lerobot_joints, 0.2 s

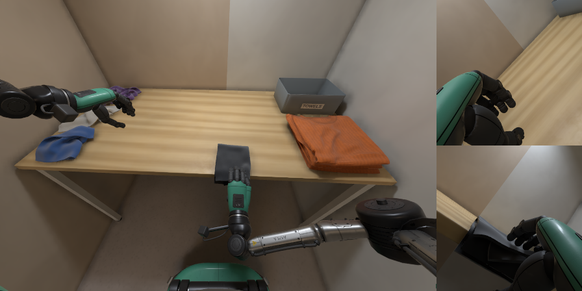R joints 53 32 -110 110 -51 -98 112, 430 -55 -4, 79 -5 -61, 61 -4 79, 78, tips 15 0 124, 21 93 125, 4 94 125, -12 94 122, -27 91 108. L joints 38 89 -29 120 82 -35 9, 521 295 225, 32 -14 -94, -85 40 -35, 31, tips 15 -24 124, 21 -69 125, 4 -69 125, -13 -70 122, -28 -72 109. Torso joints 246. Base. Head 0 39. Camera 139 0 499, 69 0 -72, 0 -100 0
{"right_j1.pos": 52.5, "right_j2.pos": 32.3, "right_j3.pos": -110.1, "right_j4.pos": 109.8, "right_j5.pos": -50.7, "right_j6.pos": -98.3, "right_j7.pos": 111.6, "right_grip.pos": 82, "right_thumb_x.pos": 15.0, "right_thumb_y.pos": 0.2, "right_thumb_z.pos": 124.5, "right_index_x.pos": 21.2, "right_index_y.pos": 93.4, "right_index_z.pos": 125.3, "right_middle_x.pos": 3.7, "right_middle_y.pos": 93.6, "right_middle_z.pos": 125.1, "right_ring_x.pos": -12.4, "right_ring_y.pos": 93.6, "right_ring_z.pos": 121.8, "right_little_x.pos": -26.7, "right_little_y.pos": 91.2, "right_little_z.pos": 108.4, "left_j1.pos": 37.9, "left_j2.pos": 89.4, "left_j3.pos": -29.2, "left_j4.pos": 119.5, "left_j5.pos": 81.9, "left_j6.pos": -34.6, "left_j7.pos": 9.1, "left_grip.pos": 32, "left_thumb_x.pos": 15.3, "left_thumb_y.pos": -23.7, "left_thumb_z.pos": 124.1, "left_index_x.pos": 20.6, "left_index_y.pos": -69.1, "left_index_z.pos": 124.9, "left_middle_x.pos": 4.0, "left_middle_y.pos": -69.5, "left_middle_z.pos": 125.0, "left_ring_x.pos": -12.8, "left_ring_y.pos": -69.7, "left_ring_z.pos": 121.9, "left_little_x.pos": -27.9, "left_little_y.pos": -72.2, "left_little_z.pos": 109.0, "t1.pos": 245.5, "forward.pos": 0.0, "left.pos": 0.0, "turn_left.pos": 0.0, "pan.pos": 0.1, "tilt.pos": 39.0}

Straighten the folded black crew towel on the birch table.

{"right_j1.pos": 52.7, "right_j2.pos": 32.1, "right_j3.pos": -109.9, "right_j4.pos": 108.9, "right_j5.pos": -50.5, "right_j6.pos": -97.7, "right_j7.pos": 111.7, "right_grip.pos": 82, "right_thumb_x.pos": 15.0, "right_thumb_y.pos": 1.1, "right_thumb_z.pos": 124.3, "right_index_x.pos": 21.2, "right_index_y.pos": 93.5, "right_index_z.pos": 125.3, "right_middle_x.pos": 3.9, "right_middle_y.pos": 93.1, "right_middle_z.pos": 124.9, "right_ring_x.pos": -12.4, "right_ring_y.pos": 93.5, "right_ring_z.pos": 121.8, "right_little_x.pos": -27.4, "right_little_y.pos": 94.8, "right_little_z.pos": 106.7, "left_j1.pos": 37.9, "left_j2.pos": 89.3, "left_j3.pos": -29.2, "left_j4.pos": 119.5, "left_j5.pos": 81.9, "left_j6.pos": -34.6, "left_j7.pos": 9.1, "left_grip.pos": 32, "left_thumb_x.pos": 15.3, "left_thumb_y.pos": -23.8, "left_thumb_z.pos": 124.1, "left_index_x.pos": 20.6, "left_index_y.pos": -69.2, "left_index_z.pos": 124.8, "left_middle_x.pos": 4.0, "left_middle_y.pos": -69.4, "left_middle_z.pos": 125.1, "left_ring_x.pos": -12.8, "left_ring_y.pos": -69.6, "left_ring_z.pos": 122.0, "left_little_x.pos": -27.9, "left_little_y.pos": -72.2, "left_little_z.pos": 109.0, "t1.pos": 245.5, "forward.pos": 0.0, "left.pos": 0.0, "turn_left.pos": 0.0, "pan.pos": 0.1, "tilt.pos": 39.0}
